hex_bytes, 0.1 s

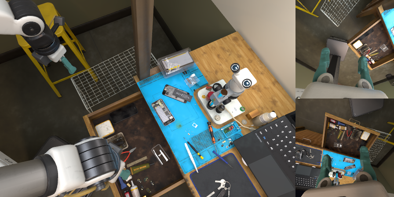R -85 524 17, 0 100 0, -87 0 50, 72. L -264 542 320, 0 100 0, 87 0 -50, 72. Camera 799, 1 94 35, 100 -1 0

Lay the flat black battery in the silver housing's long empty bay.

7FF80687B80080080000080380287B800800800000
